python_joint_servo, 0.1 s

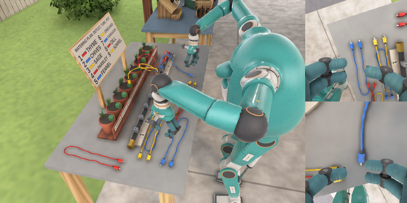R joints 64 96 -67 125 -87 61 -20, 362 -319 76, 7 17 -98, -42 -89 -19, 26, tips 0 -22 129, 12 21 130, -12 21 131. L joints 75 105 -54 114 -73 90 11, 368 418 231, 2 1 -100, 94 -34 2, 26, tips 0 22 129, 12 -21 130, -12 -21 130. Torso joints 472. Base. Camera 190 1028 933, 25 -72 -65, -96 -25 -8
right.servo_j([1.123, 1.672, -1.171, 2.190, -1.516, 1.066, -0.346])
right.gripper.move(0.026)
right.move_thumb(0.000, -0.022, 0.129)
right.move_index(0.012, 0.021, 0.130)
right.move_middle(-0.012, 0.021, 0.131)
left.servo_j([1.304, 1.840, -0.950, 1.996, -1.277, 1.569, 0.189])
left.gripper.move(0.026)
left.move_thumb(0.000, 0.022, 0.129)
left.move_index(0.012, -0.021, 0.130)
left.move_middle(-0.012, -0.021, 0.130)
torso.move(0.472)
base.move(0.000, 0.000, 0.000)

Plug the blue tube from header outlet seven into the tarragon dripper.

right.servo_j([1.195, 1.573, -1.182, 2.209, -1.605, 1.300, -0.153])
right.gripper.move(0.027)
right.move_index(0.012, 0.022, 0.131)
left.servo_j([1.304, 1.842, -0.949, 1.998, -1.275, 1.568, 0.189])
left.move_thumb(0.000, 0.021, 0.129)
left.move_index(0.012, -0.022, 0.130)
left.move_middle(-0.012, -0.022, 0.130)
